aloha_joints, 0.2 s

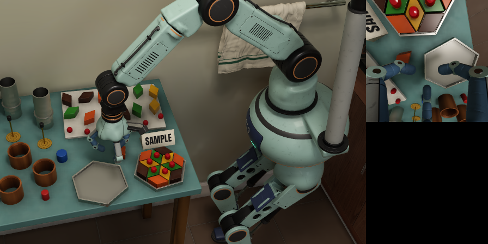R joints -9 37 90 -2 44 -28, 525 85 75, 1 0 -100, 78 62 1, 46, tips 0 -31 133, 27 16 133, -27 16 133. Torso joints 250. Base. Camera 638 1125 1248, -21 -68 -70, -97 22 8
[-0.153, 0.638, 1.579, -0.032, 0.761, -0.495, 0.33, 0.000, -0.031, 0.133, 0.027, 0.016, 0.133, -0.027, 0.016, 0.133, 0.250, 0.000, 0.000, 0.000]

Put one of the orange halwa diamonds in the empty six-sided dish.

[-0.134, 0.623, 1.610, -0.028, 0.745, -0.508, 0.33, 0.000, -0.031, 0.133, 0.027, 0.016, 0.133, -0.027, 0.015, 0.133, 0.250, 0.000, 0.000, 0.000]
